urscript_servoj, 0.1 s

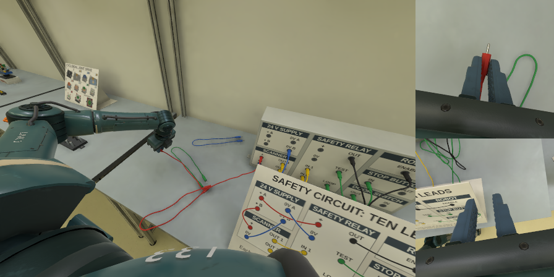R joints 96 102 -67 128 96 -92 27, 337 -417 361, 42 0 -91, 1 -100 1, 22. L joints 76 66 -97 96 58 -82 118, 459 460 98, 8 42 -90, 99 -16 1, 11. Torso joints 496. Base. Head 26 40. Camera 106 38 584, 69 34 -64, 44 -90 0
servoj([1.6797, 1.7794, -1.1652, 2.2404, 1.6742, -1.5970, 0.4644]) # right
rq_move(203) # right
servoj([1.3326, 1.1501, -1.6913, 1.6730, 1.0163, -1.4230, 2.0593]) # left
rq_move(230) # left
set_torso([0.496])
set_base([0.000, 0.000, 0.0000])
set_head([0.4581, 0.6991])

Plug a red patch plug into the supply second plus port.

servoj([1.6795, 1.7783, -1.1652, 2.2401, 1.6743, -1.5968, 0.4651]) # right
servoj([1.3323, 1.1494, -1.6915, 1.6716, 1.0161, -1.4224, 2.0586]) # left
rq_move(255) # left
set_base([0.000, -0.001, 0.0000])
set_head([0.4569, 0.6989])
